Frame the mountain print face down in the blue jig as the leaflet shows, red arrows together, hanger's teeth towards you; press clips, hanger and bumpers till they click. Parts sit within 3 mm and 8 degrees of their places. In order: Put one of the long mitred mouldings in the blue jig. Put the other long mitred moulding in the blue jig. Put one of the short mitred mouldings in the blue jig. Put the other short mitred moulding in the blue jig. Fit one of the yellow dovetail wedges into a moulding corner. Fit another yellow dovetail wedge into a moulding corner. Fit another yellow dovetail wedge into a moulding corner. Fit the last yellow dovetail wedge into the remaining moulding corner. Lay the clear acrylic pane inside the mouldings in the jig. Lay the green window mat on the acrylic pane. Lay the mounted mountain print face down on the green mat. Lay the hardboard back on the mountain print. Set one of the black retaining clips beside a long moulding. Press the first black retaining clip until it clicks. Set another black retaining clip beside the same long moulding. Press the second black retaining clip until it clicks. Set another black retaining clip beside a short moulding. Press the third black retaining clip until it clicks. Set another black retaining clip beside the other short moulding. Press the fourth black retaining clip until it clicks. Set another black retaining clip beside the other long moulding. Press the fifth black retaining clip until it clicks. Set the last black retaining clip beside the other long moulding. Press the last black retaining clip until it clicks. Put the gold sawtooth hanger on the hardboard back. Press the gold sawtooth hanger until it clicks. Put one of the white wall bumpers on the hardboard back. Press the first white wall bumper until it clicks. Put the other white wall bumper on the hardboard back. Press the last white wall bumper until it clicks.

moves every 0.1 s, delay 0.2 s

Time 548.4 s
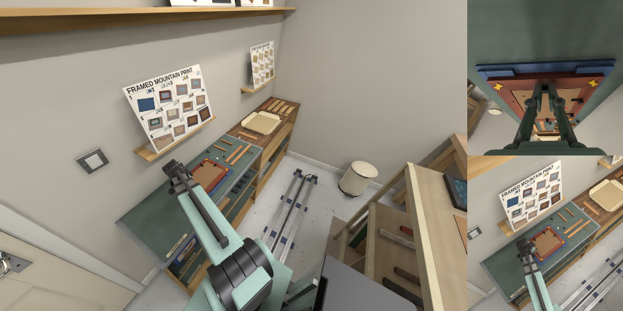C542 R437696403520593530417500555014e441639366 E444542

hold
hold
R500496500
R500488500
R499485505
R496489513
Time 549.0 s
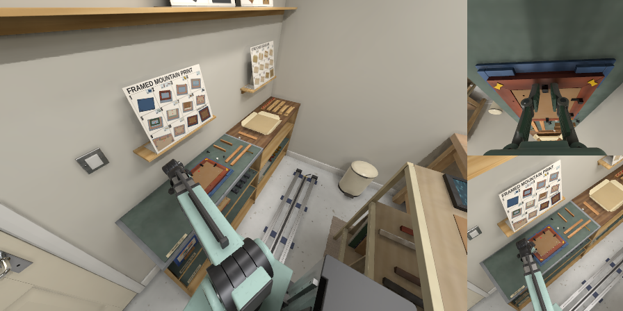C542 R437694403520593530417500555020e441638366 E444542

R495497517
R496503513
R498507506
R500510502
R501511501
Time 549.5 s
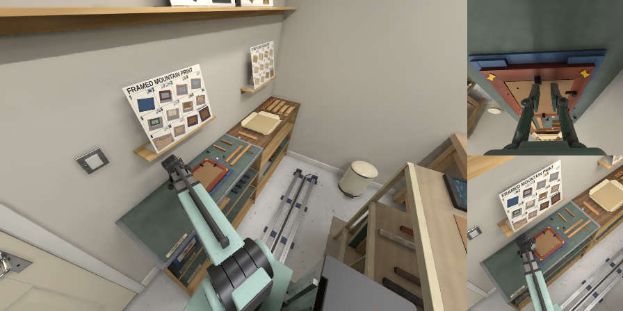C542 R436693408520593530417500555020e439637371 E444542

R501512501
R500512502
R499511502
R498508502
R497502502
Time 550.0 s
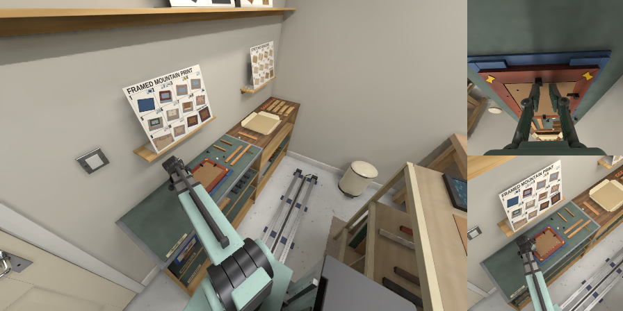C542 R436694408521593530417501555021e439638372 E444542

R497500501
R497500501
hold
hold
hold
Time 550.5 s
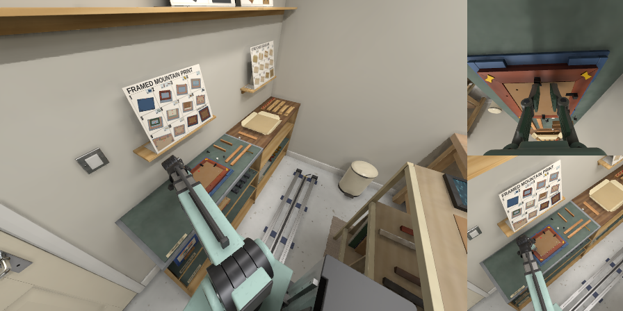C542 R436693408520593530416501555020e439638371 E444542

hold
R501497499500500501504
R502493500501501503500
R509489501504506511500
R517487503507511520500
R527487505510517530500
